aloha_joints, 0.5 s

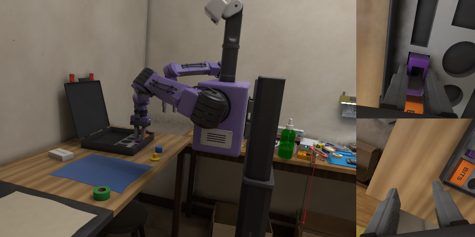R joints 163 66 30 131 -34 -101 131, 371 -270 981, 0 -1 -100, 78 63 0, 47. L joints 105 -20 56 57 -31 -81 2, 483 -155 833, 0 0 -100, 100 7 0, 25. Torso joints 680. Base. Camera -71 1024 1226, 28 -94 -21, -95 -30 7
[1.840, -0.352, 0.984, 0.988, -0.538, -1.408, 0.037, 0.26, 2.850, 1.146, 0.528, 2.286, -0.592, -1.759, 2.295, 0.50, 0.680, 0.000, 0.000, 0.000]

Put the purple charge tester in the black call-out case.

[1.832, -0.356, 0.977, 0.984, -0.543, -1.399, 0.033, 0.00, 2.850, 1.145, 0.528, 2.286, -0.592, -1.759, 2.294, 0.50, 0.680, 0.000, 0.000, 0.000]
